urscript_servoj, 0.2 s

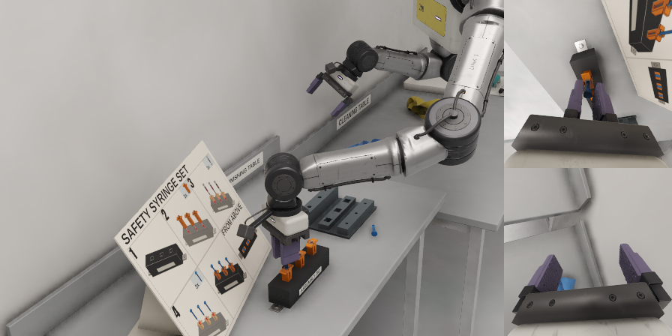R joints -28 17 -9 140 -3 -68 148, 314 -238 151, 67 0 -74, 58 -62 52, 94. L joints 37 49 -41 67 -121 82 30, 538 496 106, 0 0 -100, 41 -91 0, 19. Torso joints 560. Base. Camera 682 1614 837, -7 -90 -43, -99 10 -5
servoj([-0.4954, 0.3002, -0.1535, 2.4387, -0.0446, -1.1952, 2.5910]) # right
rq_move(0) # right
servoj([0.6505, 0.8482, -0.7155, 1.1610, -2.1107, 1.4238, 0.5269]) # left
rq_move(203) # left
set_torso([0.560])
set_base([0.000, 0.000, 0.0000])

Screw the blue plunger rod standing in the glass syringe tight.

servoj([0.6458, 0.8459, -0.7056, 1.1616, -2.1161, 1.4276, 0.6117]) # left
rq_move(228) # left
set_base([0.000, 0.000, 0.0003])
